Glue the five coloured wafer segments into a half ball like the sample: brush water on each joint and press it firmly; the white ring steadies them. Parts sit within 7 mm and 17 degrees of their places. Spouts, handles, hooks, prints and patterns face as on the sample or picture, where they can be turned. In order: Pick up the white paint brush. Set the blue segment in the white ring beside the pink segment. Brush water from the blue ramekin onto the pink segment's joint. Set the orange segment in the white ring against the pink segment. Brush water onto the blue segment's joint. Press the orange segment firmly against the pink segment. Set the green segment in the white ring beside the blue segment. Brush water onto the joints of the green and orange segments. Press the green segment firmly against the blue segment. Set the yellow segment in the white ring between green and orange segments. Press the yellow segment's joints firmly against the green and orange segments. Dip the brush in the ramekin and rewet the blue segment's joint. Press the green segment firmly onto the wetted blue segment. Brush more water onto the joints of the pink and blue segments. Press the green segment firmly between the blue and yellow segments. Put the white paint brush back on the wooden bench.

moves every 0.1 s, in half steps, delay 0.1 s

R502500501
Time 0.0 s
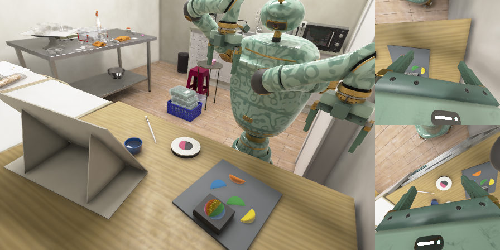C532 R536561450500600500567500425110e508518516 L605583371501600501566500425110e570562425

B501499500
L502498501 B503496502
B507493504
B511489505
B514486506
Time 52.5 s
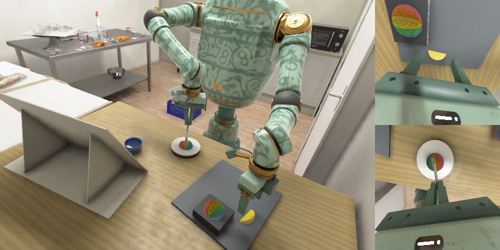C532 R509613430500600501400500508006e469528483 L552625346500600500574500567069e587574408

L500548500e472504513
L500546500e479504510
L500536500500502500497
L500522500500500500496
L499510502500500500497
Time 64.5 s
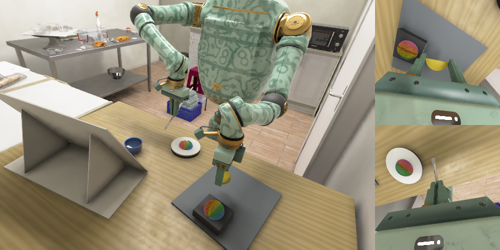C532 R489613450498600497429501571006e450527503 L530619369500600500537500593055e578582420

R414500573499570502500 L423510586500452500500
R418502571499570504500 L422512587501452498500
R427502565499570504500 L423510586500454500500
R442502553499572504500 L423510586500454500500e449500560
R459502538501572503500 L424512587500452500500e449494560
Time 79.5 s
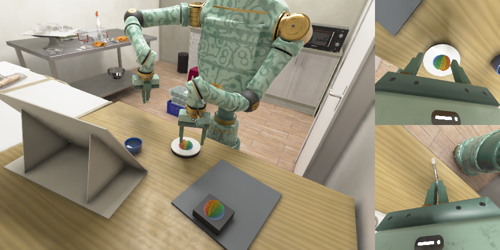C532 R458615476494599514594501534006e438535533 L512624413499600500400499508070e570593450

hold
hold
hold
hold
hold
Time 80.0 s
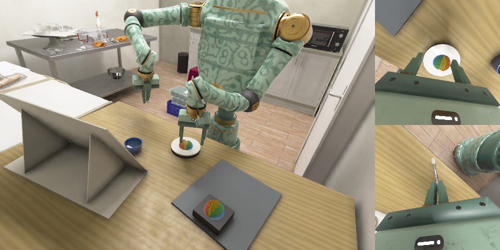C532 R458615476494599514594501534006e438535533 L512624413499600500400499508070e570593450

hold
hold
hold
hold
hold
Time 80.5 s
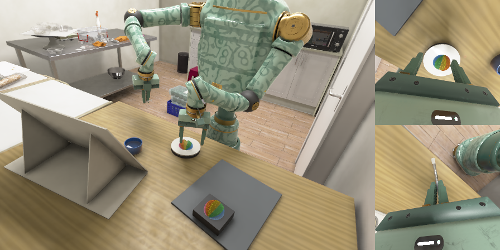C532 R458615476494599514594501534006e438535533 L512624413499600500400499508070e570593450

hold
hold
hold
hold
hold
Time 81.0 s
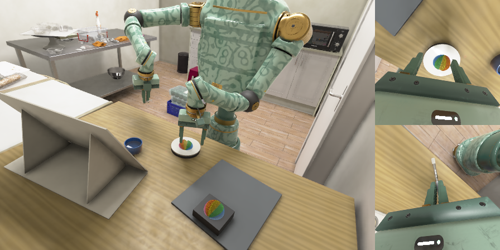C532 R458615476494599514594501534006e438535533 L512624413499600500400499508070e570593450

hold
hold
hold
hold
hold
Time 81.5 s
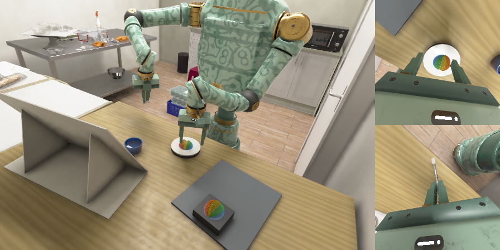C532 R458615476494599514594501534006e438535533 L512624413499600500400499508070e570593450

hold
hold
hold
hold
hold
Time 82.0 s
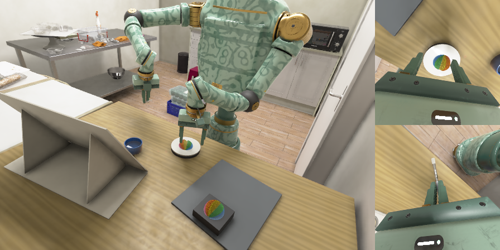C532 R458615476494599514594501534006e438535533 L512624413499600500400499508070e570593450

hold
hold
hold
hold
hold
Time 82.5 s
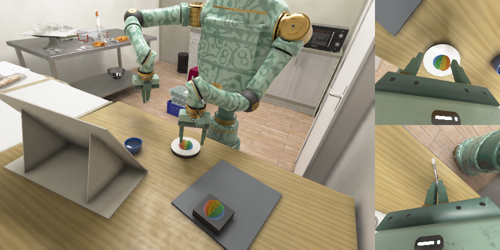C532 R458615476494599514594501534006e438535533 L512624413499600500400499508070e570593450

hold
hold
hold
hold
hold
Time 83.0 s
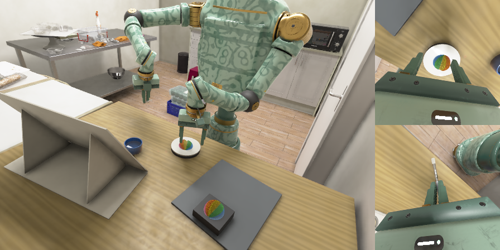C532 R458615476494599514594501534006e438535533 L512624413499600500400499508070e570593450

hold
hold
hold
hold
hold
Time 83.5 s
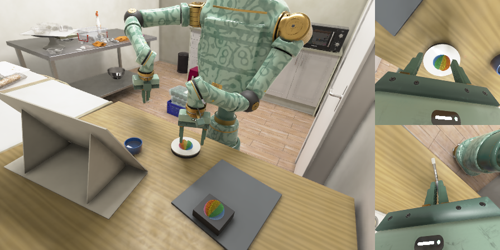C532 R458615476494599514594501534006e438535533 L512624413499600500400499508070e570593450

hold
hold
hold
hold
hold
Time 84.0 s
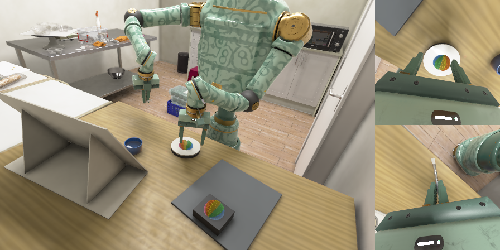C532 R458615476494599514594501534006e438535533 L512624413499600500400499508070e570593450

hold
hold
hold
hold
hold
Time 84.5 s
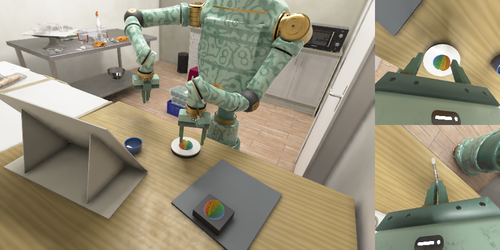C532 R458615476494599514594501534006e438535533 L512624413499600500400499508070e570593450

hold
hold
hold
hold
hold
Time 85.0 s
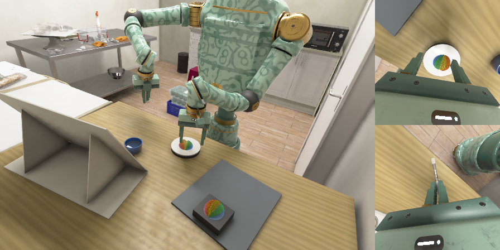C532 R458615476494599514594501534006e438535533 L512624413499600500400499508070e570593450

hold
hold
hold
hold
hold
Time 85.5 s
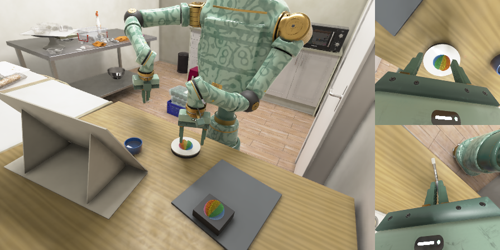C532 R458615476494599514594501534006e438535533 L512624413499600500400499508070e570593450

hold
hold
hold
hold
hold
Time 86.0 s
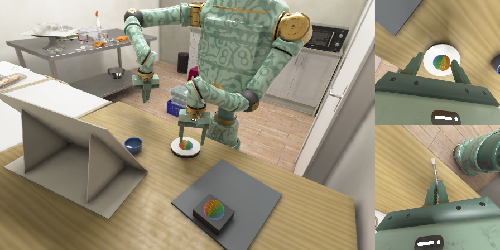C532 R458615476494599514594501534006e438535533 L512624413499600500400499508070e570593450

hold
hold
hold
hold
hold
